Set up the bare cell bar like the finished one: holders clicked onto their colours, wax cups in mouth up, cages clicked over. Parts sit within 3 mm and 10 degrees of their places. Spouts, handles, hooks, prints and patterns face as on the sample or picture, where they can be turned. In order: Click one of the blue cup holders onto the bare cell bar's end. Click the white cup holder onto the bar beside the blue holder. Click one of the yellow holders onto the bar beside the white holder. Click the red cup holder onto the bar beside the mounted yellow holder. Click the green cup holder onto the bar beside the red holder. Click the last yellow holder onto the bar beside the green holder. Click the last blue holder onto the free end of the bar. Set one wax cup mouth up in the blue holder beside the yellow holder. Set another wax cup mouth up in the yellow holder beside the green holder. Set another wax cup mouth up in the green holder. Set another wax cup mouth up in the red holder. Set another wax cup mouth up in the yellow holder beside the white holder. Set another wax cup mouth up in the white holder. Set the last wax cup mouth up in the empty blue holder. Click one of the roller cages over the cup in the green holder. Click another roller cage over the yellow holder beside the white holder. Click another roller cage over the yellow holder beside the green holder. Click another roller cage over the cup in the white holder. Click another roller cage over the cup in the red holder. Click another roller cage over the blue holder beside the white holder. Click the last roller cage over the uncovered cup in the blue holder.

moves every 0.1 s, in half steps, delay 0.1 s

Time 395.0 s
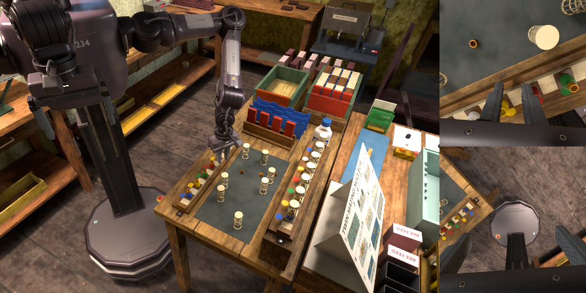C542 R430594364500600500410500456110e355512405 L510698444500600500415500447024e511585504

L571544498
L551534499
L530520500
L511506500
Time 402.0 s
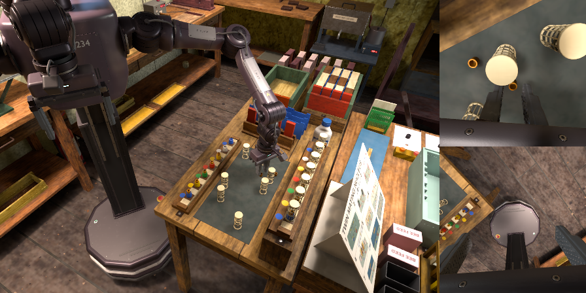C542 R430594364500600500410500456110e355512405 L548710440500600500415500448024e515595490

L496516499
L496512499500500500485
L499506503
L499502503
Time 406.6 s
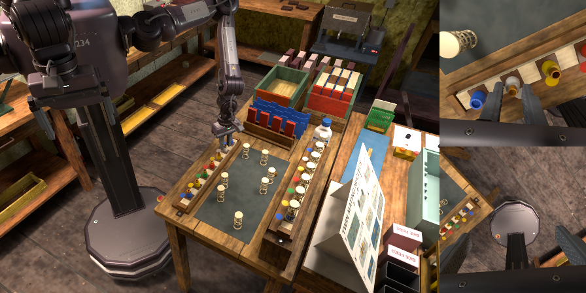C542 R430594364500600500410500456110e355511405 L510701469500600500415500448024e504573516

L514458493500516500500
L526454484500528500500
L546468473500534500500
L560488466500536500500
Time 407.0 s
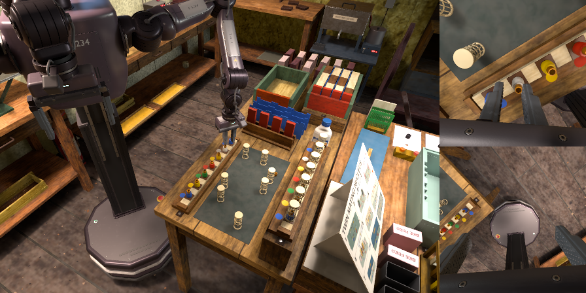C542 R430594364500600500410500456110e355511404 L515693466500600500408500461024e502570518

L568498464500536500500
L572498462500536500500
L571498460500536500500
L571498460501536497500
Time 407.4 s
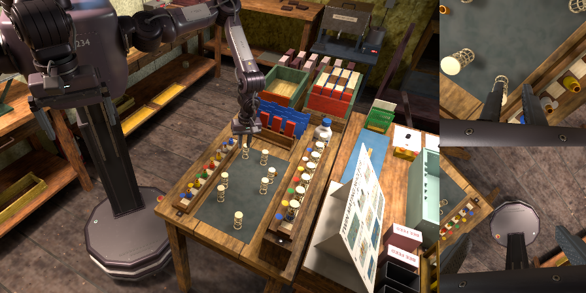C542 R431594364500600500410500456110e355511404 L533692457499600500400499492024e508577511

L571502460501536497500
L571512460500536500500
L571530460500536500500
L572546462499536498500
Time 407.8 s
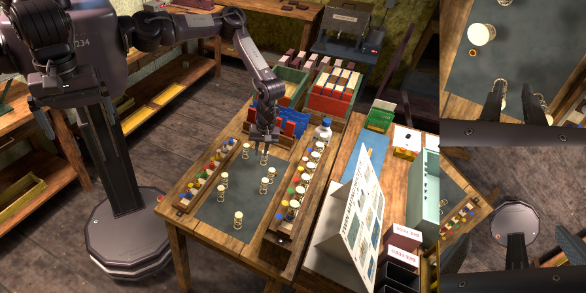C542 R430594364500600500410500456110e355511405 L550696448499600500402499519024e513587499

L562556466499536498500
L550558472499534498500
L534544482499528498500
L518524492499520498500
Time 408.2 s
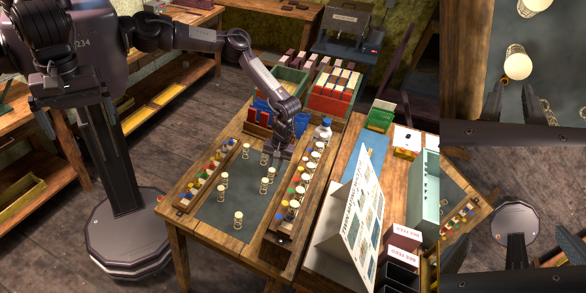C542 R431594363500600500410500456110e355511405 L562708441499600500410499543024e515599484

L508508499
L501500502501502497500
hold
hold
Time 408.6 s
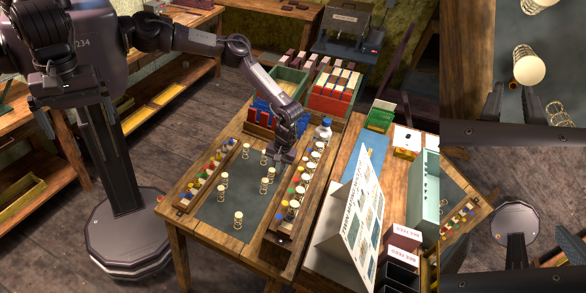C542 R430594364500600500410500456110e355511405 L563709441500600500412500547024e515600482

L497508499
L496516499
L494516502
L497510503500500500485
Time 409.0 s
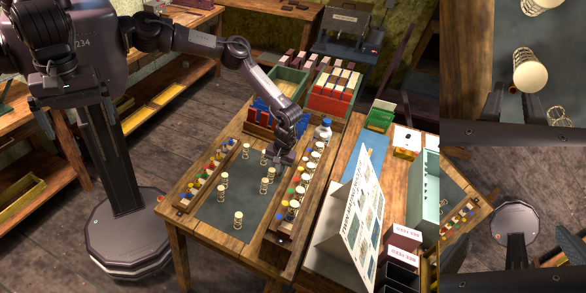C542 R430594364500600500410500456110e355511405 L563712440500600500412500547024e515602481

L498506501
L498502501
L496500501
hold
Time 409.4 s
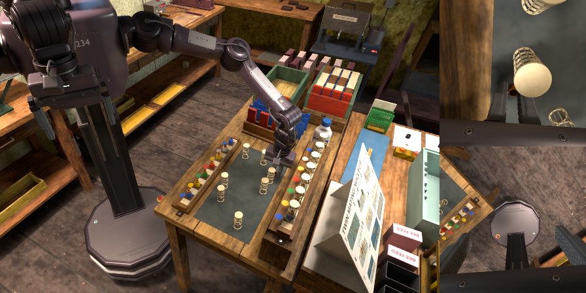C542 R430594364500600500410500456110e355511405 L563713440500600500412500547011e515602480

hold
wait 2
L496490501
L495480504
L489466510499494498500
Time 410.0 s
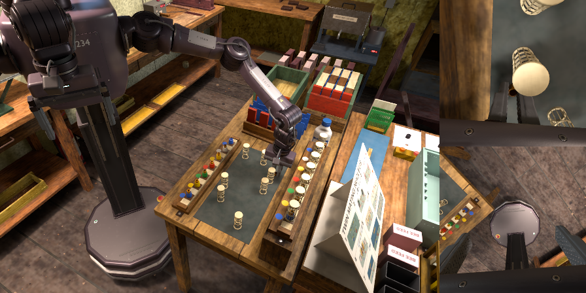C542 R430594364500600500410500456110e355511405 L563712441500600500412499547011e515601482

L479452518499490498500
L466438529500484500500
L454430539498478501500
L446428546498476501500
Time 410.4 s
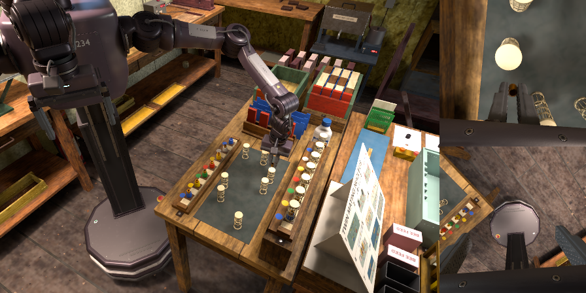C542 R430594364500600500410500456110e355511405 L556699447501600500407501536011e514591495

L440436553501478502500
L440450553501478502500
L439464551500476500500e471456557
L437480551500476500500
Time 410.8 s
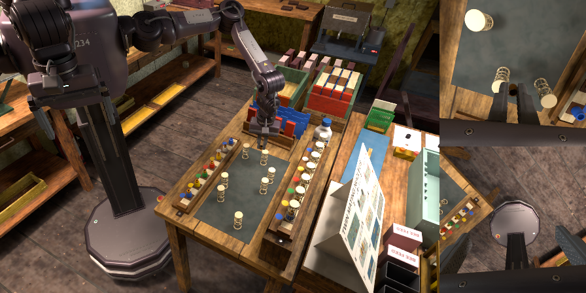C542 R430594364500600500410500456110e355511405 L545689457500600500402500521011e510580507

L438492553499476503500
L439504555501478502500
L440514553500478500500
L440524553500476500500
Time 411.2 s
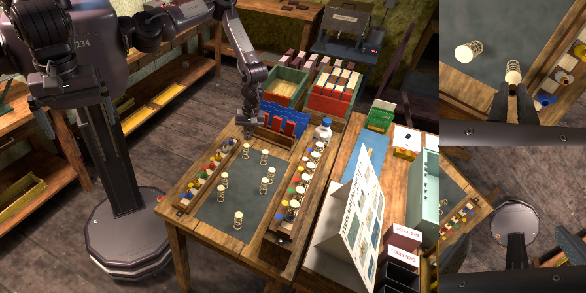C542 R430594364500600500410500456110e355512405 L532688468500600500400500503011e503572517

L441532550500476500500
L449536543500478500500
L459532535500480500500
L471524525500486500500e498506505
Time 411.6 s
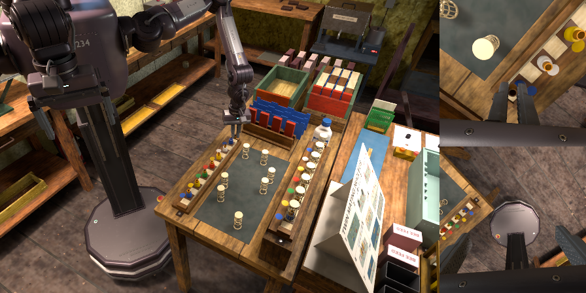C542 R430594364500600500410500456110e355512405 L520696479500600500401500485011e499567520

L483514517500492500500
L490504508
hold
hold
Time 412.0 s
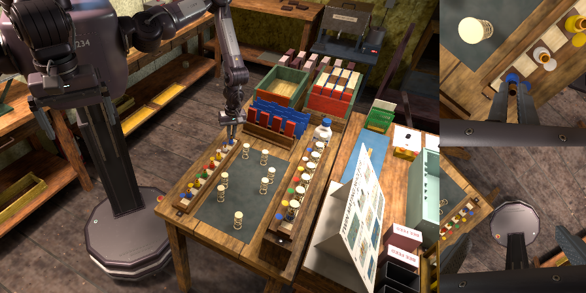C542 R430594364500600500410500456110e355512405 L517698481500600500402500480011e499568521

hold
L500502500
L500506500
L498508501
L496508501
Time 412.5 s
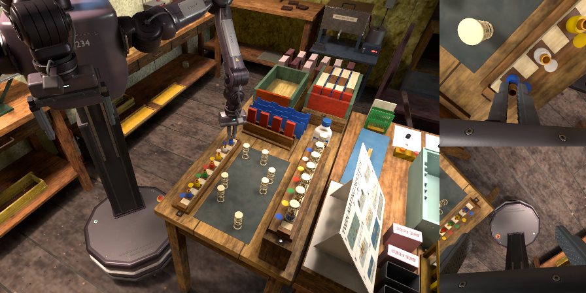C542 R430594364500600500410500456110e355512405 L517699481500600500402500480011e499568521

L496508501
L498508501
L498508501
L498510501
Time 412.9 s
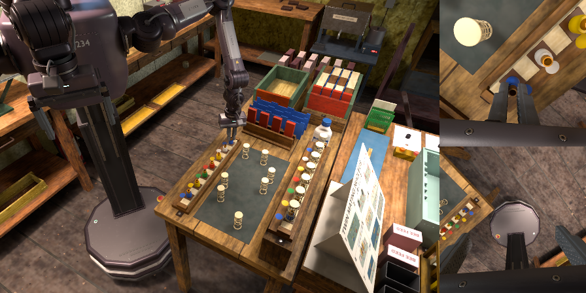C542 R430594364500600500410500456110e355512405 L517701481500600500402500480011e500569520

hold
hold
hold
L498504501
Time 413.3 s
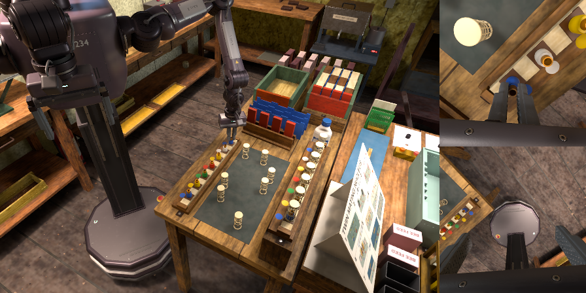C542 R430594364500600500410500456110e356512405 L517701481500600500402500480011e500569520

L498500501500500500513
L498498501
hold
hold
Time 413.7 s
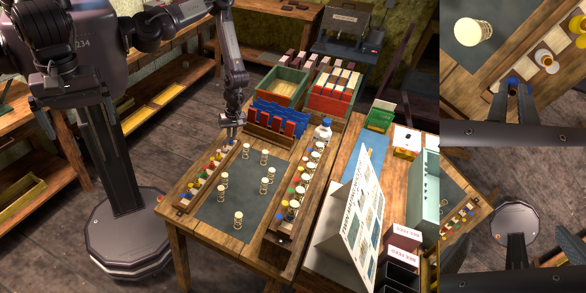C542 R431594364500600500410500456110e356512405 L517701481500600500402500480019e500569520

L496496501
L496488501
L498478501
L504470494
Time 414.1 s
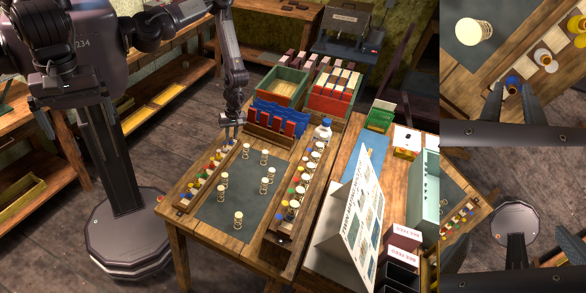C542 R430594364500600500410500456110e355512405 L517699481500600500402500480024e499568521

L512470487500500500515
L529480473
L545492459
L553500452
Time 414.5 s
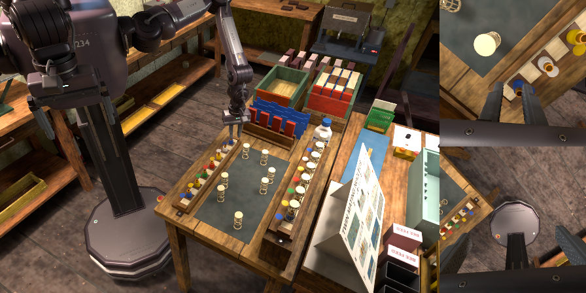C542 R430594364500600500410500456110e355512405 L522695477500600500402500480024e499568521

L552500454
L537498466
L521496480
L507496491
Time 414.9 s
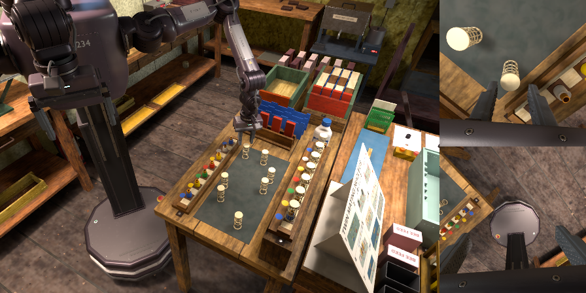C542 R431594364500600500410500456110e355512405 L533695468500600500402500480039e505574515

L499498498
hold
hold
L499518503
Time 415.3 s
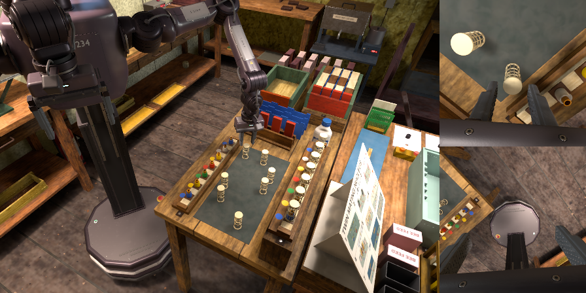C542 R430594364500600500410500456110e355512405 L533695467500600500402500480039e505575514

L499536503
L498540501
L496538501500500500478
L496526501
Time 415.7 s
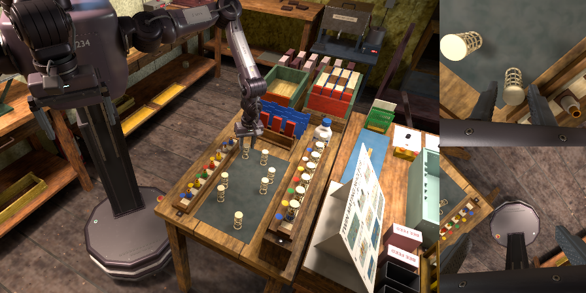C542 R430594364500600500410500456110e355512405 L533704467500600501402500480039e508579511

L498512501
hold
hold
hold
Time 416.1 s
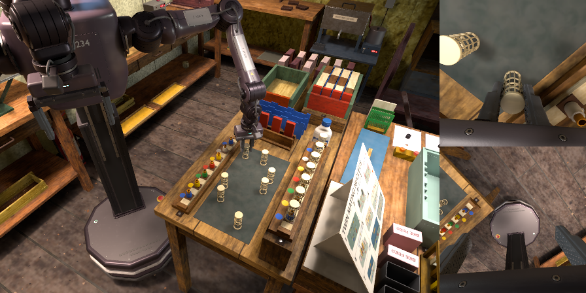C542 R430594364500600500410500456110e355512405 L533705467500600500402500480026e508579510

hold
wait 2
L495488504
L488470508
L474442522499502498500
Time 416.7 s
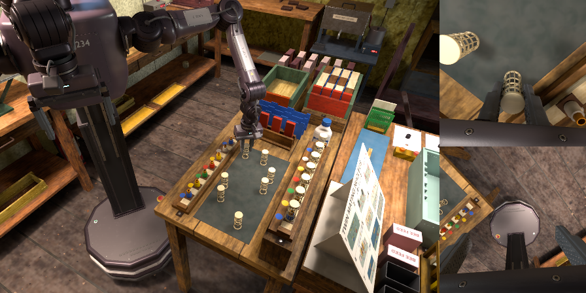C542 R431594364500600500410500456110e355512405 L533704468500600500402500480026e507577512

L457424536499506498500e457448553
L441426548498508501500e447446554
L436444552499506503500e445448549
L449472543500506500500
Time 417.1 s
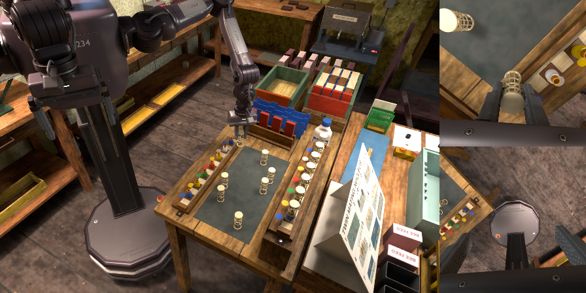C542 R430594364500600500410500456110e355511405 L525690475501600500401500484026e499568521

L469498526
L487504511
L497502503501500502500
hold
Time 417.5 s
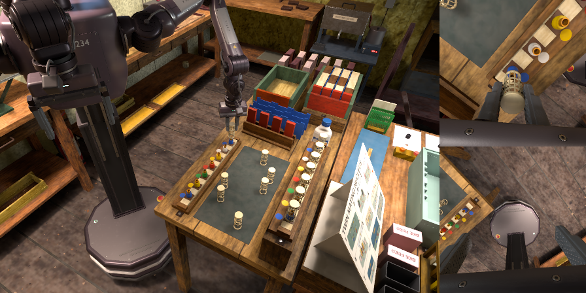C542 R430594364500600500410500456110e356512405 L517688481501600500401501486026e493562525

L496498501
hold
hold
L498508501
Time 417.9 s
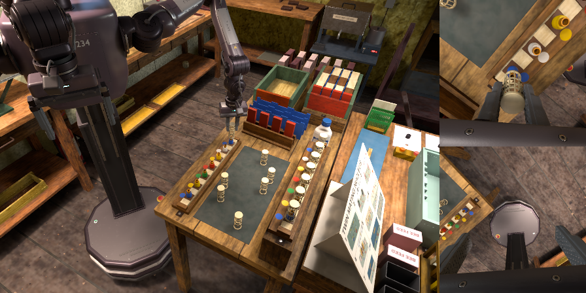C542 R430594364500600500410500456110e355511405 L517688481500600500401500486026e493562525

L498518501
L498524501
L498528501
L496528501
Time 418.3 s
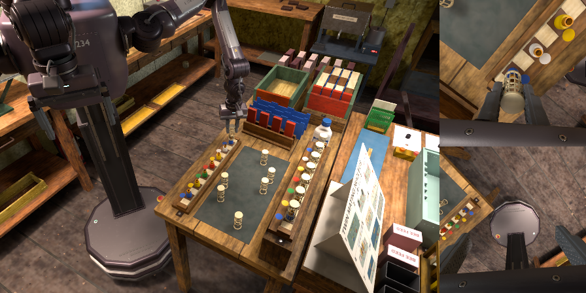C542 R430594364500600500410500456110e355512405 L517691481500600500401500486026e495564524

L496524501
L496518501
L498514501
hold
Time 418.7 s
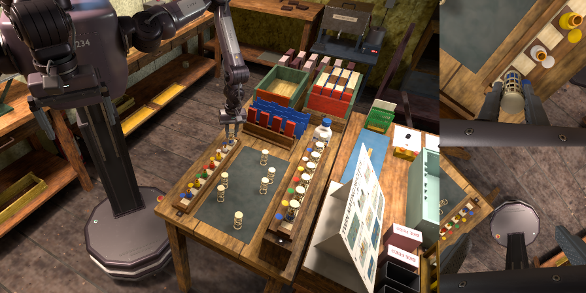C542 R430594364500600500410500456110e355511405 L517697481500600500401500486026e498567522

hold
hold
L498486501
L498468501
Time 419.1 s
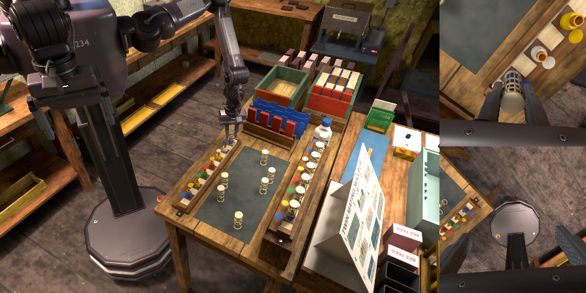C542 R430594364500600500410500456110e355512405 L517697481500600500401500486026e498567522

L496452501
L496448499
L492466490
L486488477
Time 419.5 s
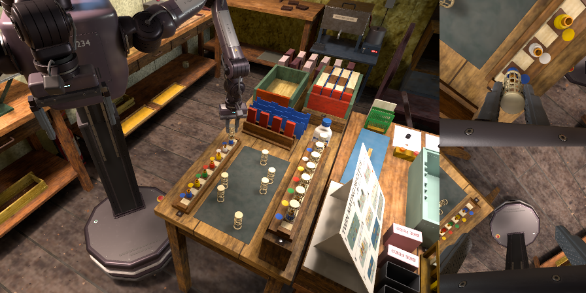C542 R430594364500600500410500456110e355511405 L517689481500600500401500486026e494562525

L477500459e514522493
L471500447
L473498454
L479500471
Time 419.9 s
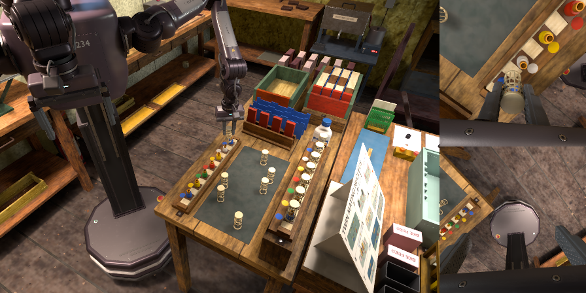C542 R431594364500600500410500456110e355512405 L513688473500600500401500486026e496566523

L487508488
L496518499
L499524503
L498528501
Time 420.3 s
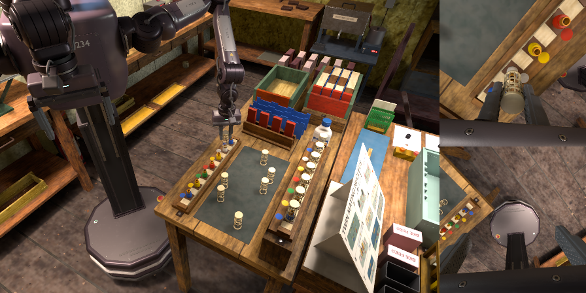C542 R430594364500600500410500456110e355512405 L510690469500600500401500486026e499568521

L498528501
L498524501
L498518501
L496514501
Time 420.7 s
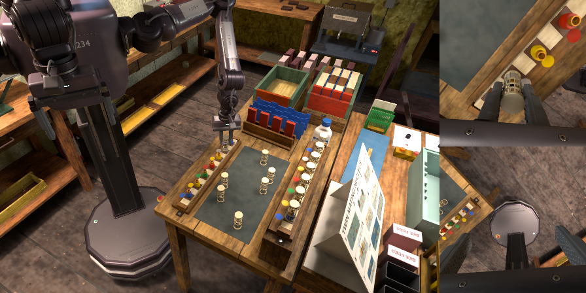C542 R430594364500600500410500456110e355512405 L511697469500600500401500486026e502571518

hold
hold
hold
L498486501
